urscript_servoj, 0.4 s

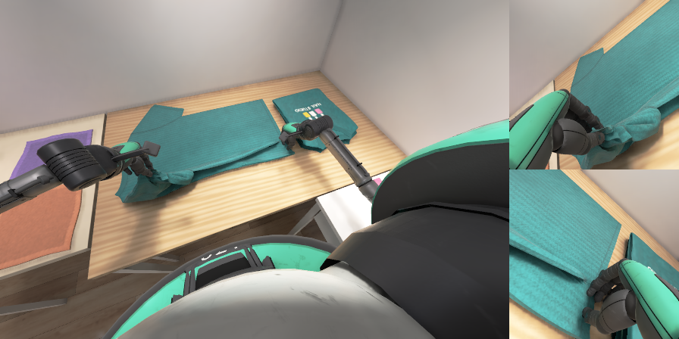R joints 0 30 -2 103 25 -60 9, 472 -318 19, 0 0 -100, 100 1 0, 16, tips 15 31 124, 21 62 126, 4 61 126, -13 63 122, -27 64 109. L joints 61 64 -78 132 33 -73 73, 420 169 156, 1 0 -100, -100 0 -1, 0, tips 16 -39 125, 21 -54 126, 3 -48 126, -13 -47 122, -28 -49 109. Torso joints 331. Base. Head -20 56. Camera 85 -24 573, 49 -19 -85, -34 -94 2
servoj([-0.0063, 0.5220, -0.0368, 1.7923, 0.4302, -1.0500, 0.1552]) # right
rq_move(213) # right
set_thumb([0.015, 0.031, 0.124]) # right
set_index([0.021, 0.062, 0.126]) # right
set_middle([0.004, 0.061, 0.126]) # right
set_ring([-0.013, 0.063, 0.122]) # right
set_little([-0.027, 0.064, 0.109]) # right
servoj([1.0651, 1.1236, -1.3550, 2.2955, 0.5816, -1.2751, 1.2734]) # left
rq_move(255) # left
set_thumb([0.016, -0.039, 0.125]) # left
set_index([0.021, -0.054, 0.126]) # left
set_middle([0.003, -0.048, 0.126]) # left
set_ring([-0.013, -0.047, 0.122]) # left
set_little([-0.028, -0.049, 0.109]) # left
set_torso([0.331])
set_base([0.000, 0.000, 0.0000])
set_head([-0.3491, 0.9782])

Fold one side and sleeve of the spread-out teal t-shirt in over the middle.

servoj([-0.0054, 0.5207, -0.0390, 1.7862, 0.4308, -1.0488, 0.1539]) # right
rq_move(208) # right
set_thumb([0.014, 0.030, 0.125]) # right
set_index([0.021, 0.064, 0.126]) # right
set_middle([0.004, 0.062, 0.126]) # right
servoj([1.0461, 1.1431, -1.3611, 2.3361, 0.5606, -1.2866, 1.2952]) # left
set_thumb([0.017, -0.061, 0.117]) # left
set_index([0.020, -0.041, 0.121]) # left
set_middle([0.004, -0.042, 0.123]) # left
set_ring([-0.013, -0.048, 0.122]) # left
set_little([-0.027, -0.049, 0.109]) # left
